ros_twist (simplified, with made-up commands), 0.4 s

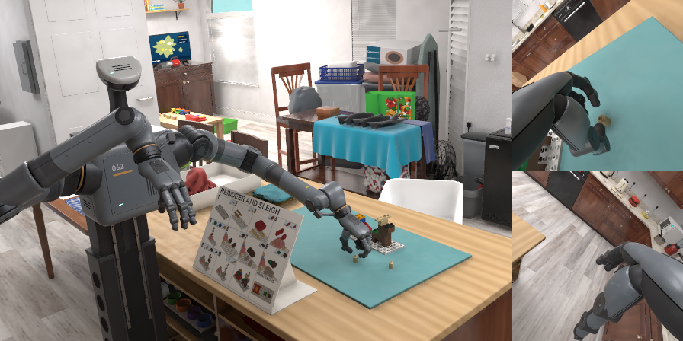R 495 -102 409, 0 0 -100, 100 0 0, 96, tips 17 -13 122, 29 106 123, 6 107 125, -18 107 121. L 451 575 35, -1 0 -100, -98 -19 1, 16, tips 18 -24 107, 26 -69 109, 6 -44 75, -13 -40 67. Base. Camera 1529 -655 862, -75 58 -30, 63 77 -8

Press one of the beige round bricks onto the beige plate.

right_twist: {linear: {x: 0.000, y: 0.000, z: 0.000}, angular: {x: 0.00, y: 0.00, z: 0.00}}
right_gripper: {position: 0.096}
right_thumb: {thumb_x: 0.000, thumb_y: 0.000, thumb_z: 0.000}
right_index: {index_x: 0.000, index_y: 0.000, index_z: 0.000}
right_middle: {middle_x: 0.000, middle_y: 0.000, middle_z: 0.000}
right_ring: {ring_x: 0.000, ring_y: 0.000, ring_z: 0.000}
left_twist: {linear: {x: -0.001, y: -0.001, z: -0.047}, angular: {x: 0.01, y: -0.01, z: 0.01}}
left_gripper: {position: 0.016}
left_thumb: {thumb_x: 0.000, thumb_y: 0.000, thumb_z: 0.000}
left_index: {index_x: 0.000, index_y: 0.000, index_z: 0.000}
left_middle: {middle_x: 0.000, middle_y: 0.000, middle_z: 0.000}
left_ring: {ring_x: 0.000, ring_y: 0.000, ring_z: 0.000}
cmd_vel: {linear: {x: 0.000, y: 0.000}, angular: {z: 0.000}}
